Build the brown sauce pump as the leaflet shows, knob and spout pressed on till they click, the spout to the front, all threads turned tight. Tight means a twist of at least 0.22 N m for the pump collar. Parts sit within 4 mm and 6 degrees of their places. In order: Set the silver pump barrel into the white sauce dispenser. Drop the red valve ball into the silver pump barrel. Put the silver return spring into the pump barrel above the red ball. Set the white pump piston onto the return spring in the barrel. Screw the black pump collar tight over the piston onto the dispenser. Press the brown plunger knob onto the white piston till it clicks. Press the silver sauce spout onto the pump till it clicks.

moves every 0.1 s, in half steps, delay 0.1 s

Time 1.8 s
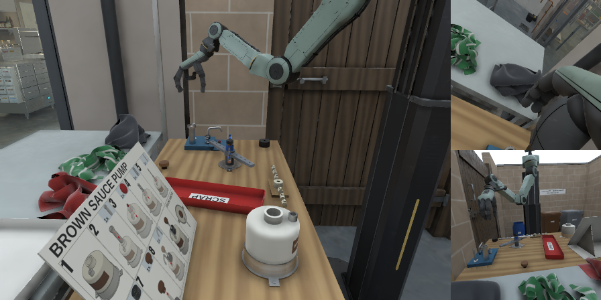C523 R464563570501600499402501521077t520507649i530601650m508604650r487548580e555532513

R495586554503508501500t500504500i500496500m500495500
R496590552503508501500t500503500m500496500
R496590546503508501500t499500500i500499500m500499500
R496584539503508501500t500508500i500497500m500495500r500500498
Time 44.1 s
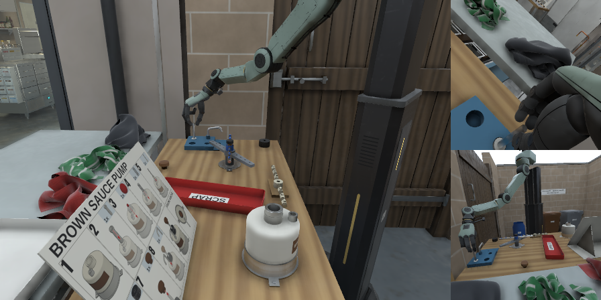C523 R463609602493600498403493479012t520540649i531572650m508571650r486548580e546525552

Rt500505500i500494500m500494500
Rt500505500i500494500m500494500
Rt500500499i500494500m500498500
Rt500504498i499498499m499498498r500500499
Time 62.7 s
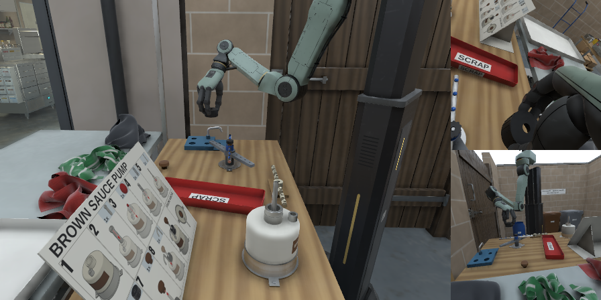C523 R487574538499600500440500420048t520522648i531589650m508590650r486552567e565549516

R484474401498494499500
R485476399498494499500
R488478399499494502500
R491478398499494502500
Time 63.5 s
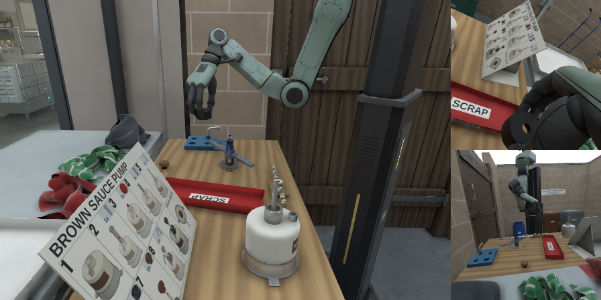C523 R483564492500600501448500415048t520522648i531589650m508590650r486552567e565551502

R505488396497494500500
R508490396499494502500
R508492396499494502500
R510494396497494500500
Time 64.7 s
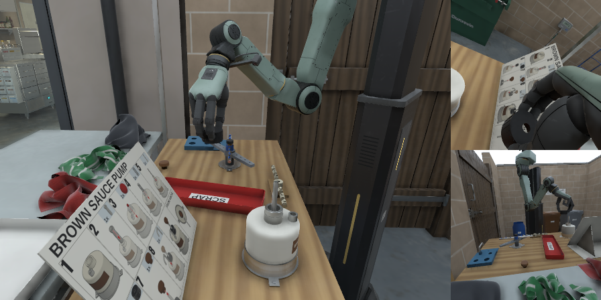C523 R495561423499600500460500408048t520522648i531589650m508590650r486552567e567551484

R550508410500494500500
R556512415499494502500
R563512419497494500500
R571514428497494500500t500517497
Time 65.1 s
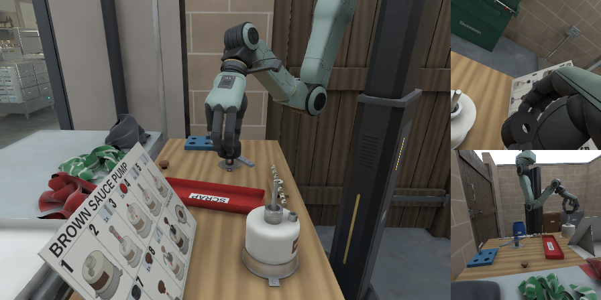C523 R507564404499600501465500406048t520522648i531589650m508590650r486552567e571551480

R578516436497494500500
R585516453498494499500
R584516470498494499500
R566514482
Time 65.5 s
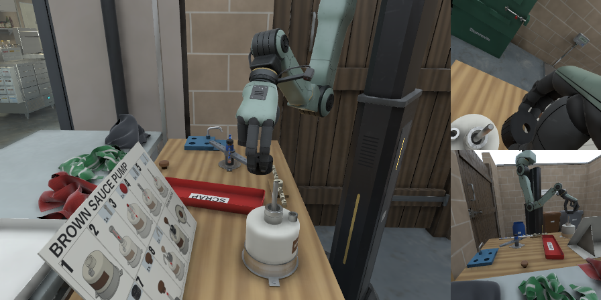C523 R526567393499600500469500405048t519522648i531589650m508590650r486552567e578553481

R543508489498496499500
R519504494
R504502498500500500500
hold
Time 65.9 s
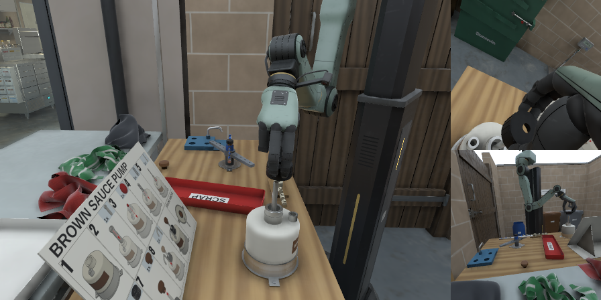C523 R531568391499600500470500405048t519522648i531589650m508590650r486552567e581553482

hold
R499516502500500497500
R496532502
R493540502
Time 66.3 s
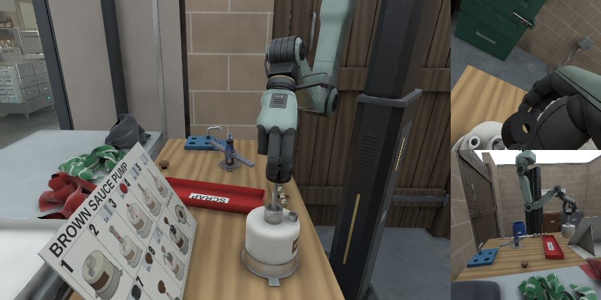C523 R531572391500600500470500405048t519522648i531589650m508590650r486552567e581553483

R494542501498500499500
R499534502
R502526501500500500500
R500526500
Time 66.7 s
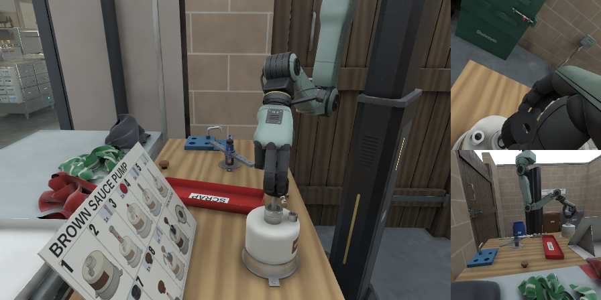C523 R530580392501600499470500405048t519522648i531589650m508590650r486552567e583554486

R500528500
R500530500
R500530500
R500526500
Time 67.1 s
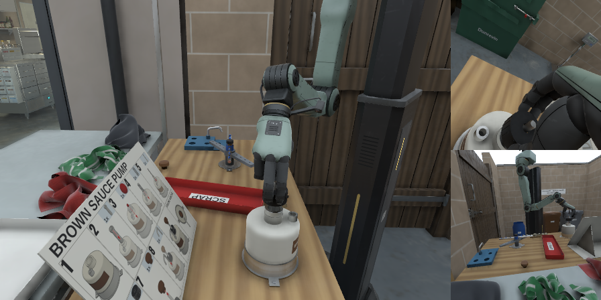C523 R530586391501600500470500405048t519522648i531589650m508590650r486552567e584554487

R500524500
R501524498
R502524501
R500524500
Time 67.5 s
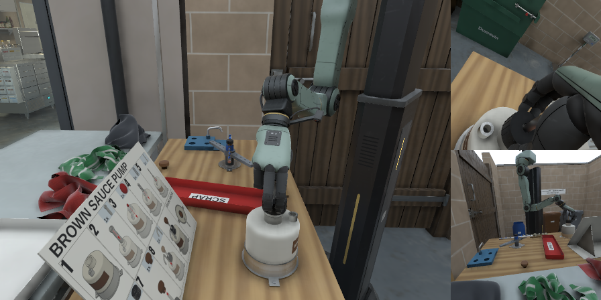C523 R530592391501600500470500405048t519522648i531589650m508590650r486552567e585554488

R500520500
R500512500
hold
hold
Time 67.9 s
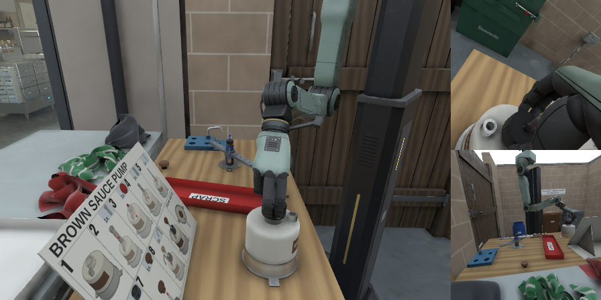C523 R530594391501600499470499405048t519522649i531589650m508590650r486552567e585554489

R500506500500522500500
R500506500501544498500
R500504500503552500500
R500506500503556500500
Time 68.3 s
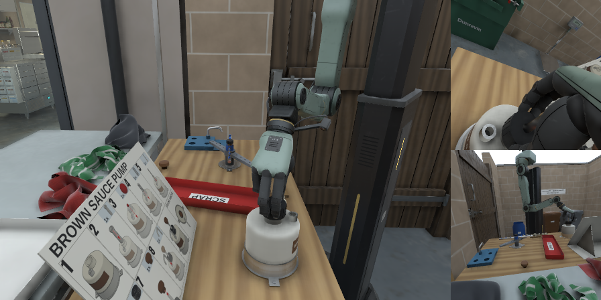C523 R530594391501600499446500416048t519522648i531589650m509590650r486552567e587554490

R500506500500558500500
R500504500500558500500
R500504500503560500500
R500504500503562500500t502518497m499490497
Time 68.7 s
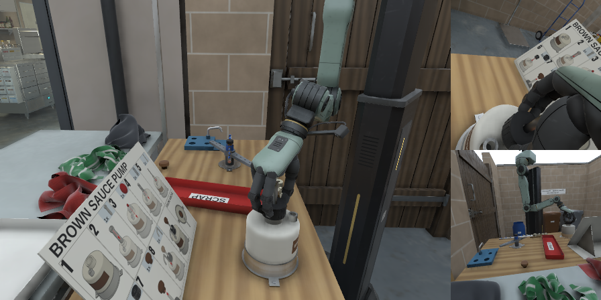C523 R530594391501600499415500447048t518522648i531589650m509590650r486552567e587554488

R500504500501564498500
R500504500501570498500
R499504502504576498500
R500504500504572498500
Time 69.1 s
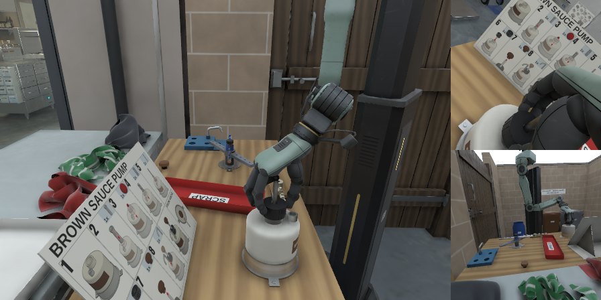C523 R530594391501600499400501496048t519522648i531589650m508590649r486552567e585553477

R500504500503562500500
R499502502503544500500t501510499i499496500m500495499
R496498505503522500500t500501500i500499500m500499500
R486496499500504500500t500499500i500501500m500501500
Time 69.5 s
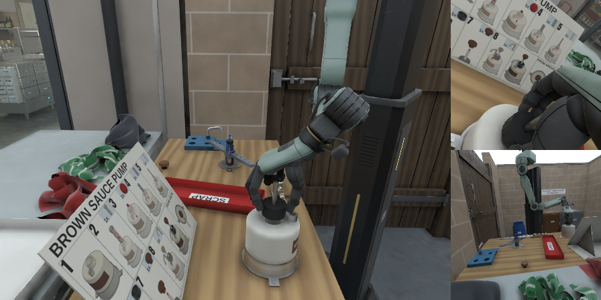C523 R529594391500600500404500529050t519520649i531589650m508590650r486552567e583550468

R463494483500492500500
R446492475500488500500t501502500i500502500m500502500
R435492484500486500500i500502500m500502500
R436492505500484500500t498507499i500505500m500505500
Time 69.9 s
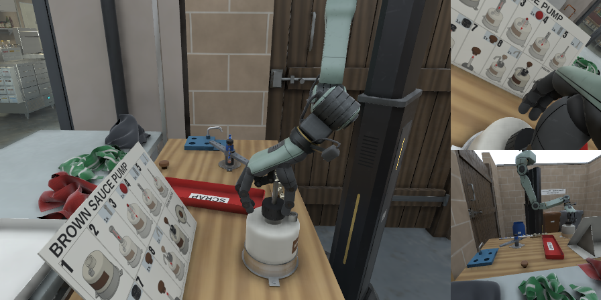C523 R520594386501600500402501521061t524510649i531590650m508592649r486552567e580549465

R447494528499484502500t494504499i500509500m500508500r500498505
R467498545499484502500t491499499i500509500m500508500r500497508
R492500554500484500500t489496500r500498509
R517500548500484500500t489492500r500499507
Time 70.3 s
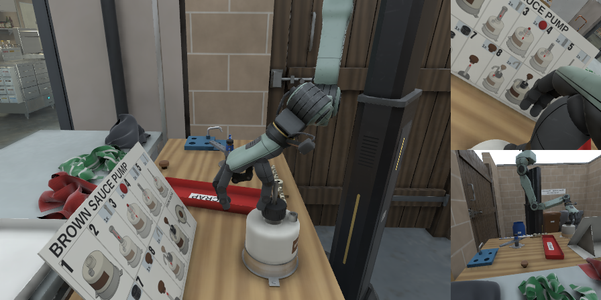C523 R512593394501600499401501510060t522520648i531600650m508600649r487549575e579551472

R539504531502484501500t492489500
R550502510502484501500t496486500r500500502
R553502489500484500500t500487500r500500501
R544500468500484500500t504490500
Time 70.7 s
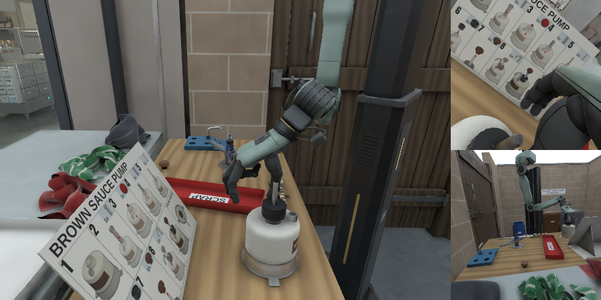C523 R521593397500600500400500498071t511510648i531600650m508601649r487549579e584553480

R530500450500484500500t506495500
R507500443498486499500t507499501r500500501
R485500446498486499500t508502501
R467500458500486500500t507505501
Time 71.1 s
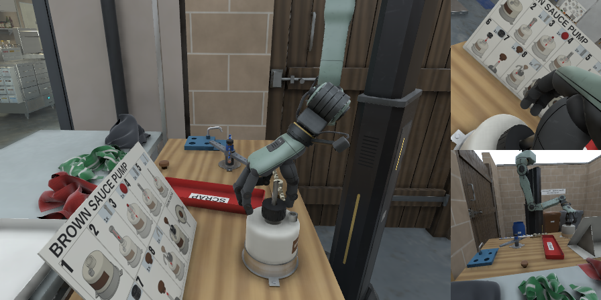C523 R524593386500600500401500486080t518501648i531600650m508601649r487549580e583552474

R454500475500486500500t504509501
R448500499499484502500t501511501
R452502521499484502500t496513500
R469504542500484500500t492510500
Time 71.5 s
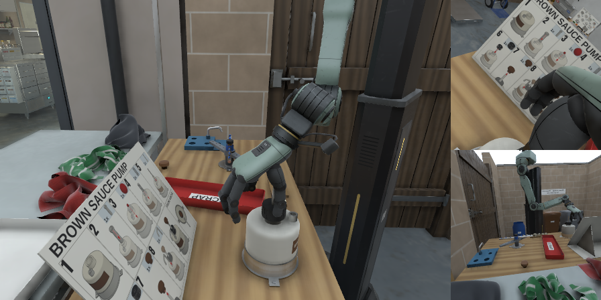C523 R514593383500600500403500476070t532512649i531600650m508601649r487549580e579551472

R489504554500484500500t490504500
R515504554500484500500t488496500
R537504540500484500500t491492500
R553504519500484500500t493486500
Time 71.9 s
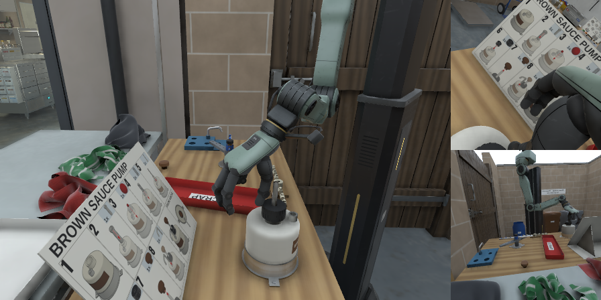C523 R515593393500600499406500465058t516523648i531600650m508601649r487549580e583553482

R556504495500484500500t499485500
R550502473500484500500t505487500
R536502455500486500500t509493501
R516502445500486500500t510498501
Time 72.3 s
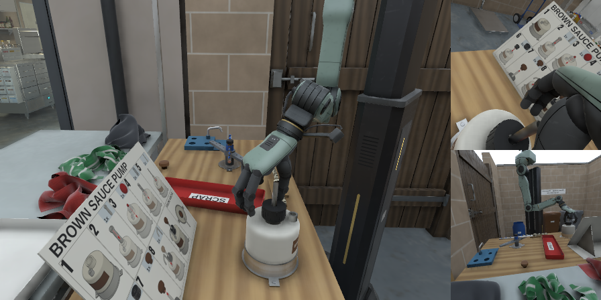C523 R526594388500600500412500453077t512504647i531600650m508601649r487549580e585554483

R495502444500486500500t510503501
R472502454498486499500t507507501
R454502471498484499500t503509501
R450500493499484502500t499511501
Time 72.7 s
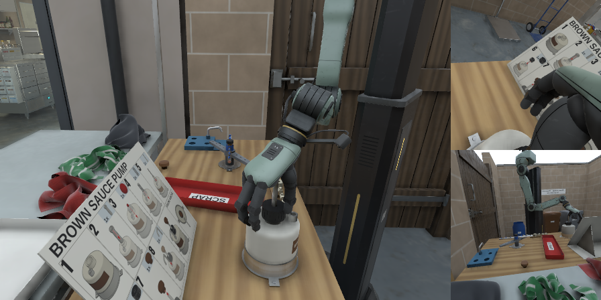C523 R522594378501600500418501443077t527504649i531600650m508601649r487549580e581552475

R454502518499486502500t494511500
R466504539499484502500t492507500
R485506554500482500500t489499500
R509504554500482500500t489494500
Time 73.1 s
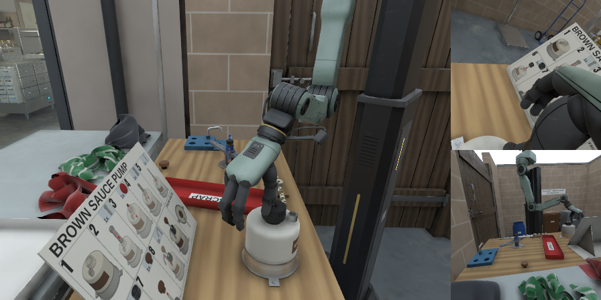C523 R514594383500600499424500435057t525524648i531600650m508601649r487549580e580552478

R533504549500484500500t489488500
R553504532500484500500t495485500
R564504508500484500500t500486500
R565506483501486498500t506483501
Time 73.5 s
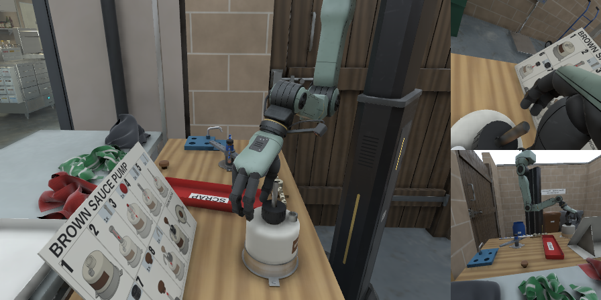C523 R523594390500600499433499426065t506517647i531600650m508601649r487549580e585554487

R553506459501486498500t510487501
R533502455500488500500t513496501
R514500475t509501501
Rt508504501
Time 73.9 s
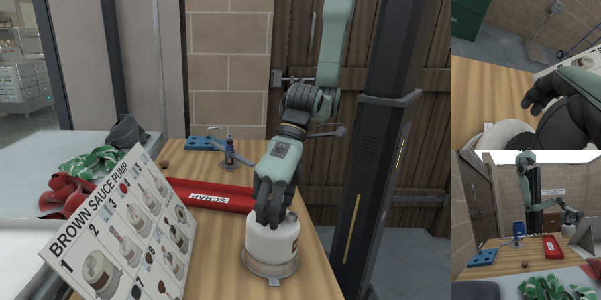C523 R531594382499600500440500420078t520504648i531600650m508601649r487549580e585554484

Rt501507500
Rt498506500
R500500500t497505500
hold
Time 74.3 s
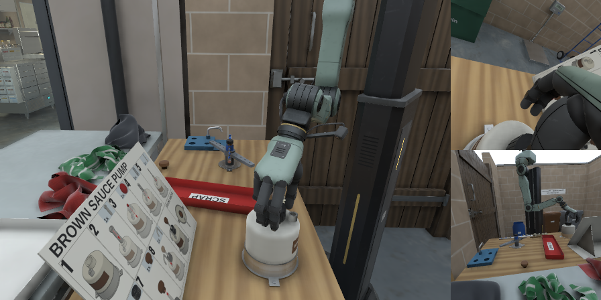C523 R531594382500600499439499421072t521510649i531600650m508601649r487549580e585554484

R502500501t499501500i500497500m500498500
R510502510i500495500m500495500
R512506524i500495500
R496508542i500495500m500495500
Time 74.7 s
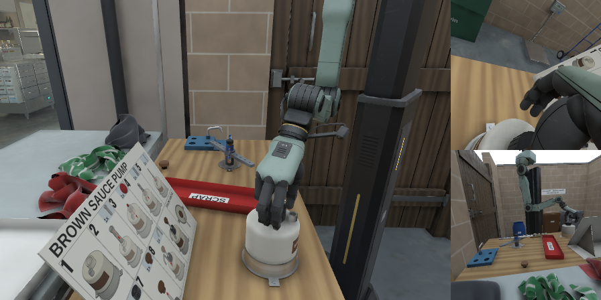C523 R532595384500600499439499421067t520510649i531596650m508597650r486550580e586554487

R483510550i500495500m500495500
R487504530i500495500m500495500
R496500509500502500500i500495500m500496500
Ri500495500m500496500
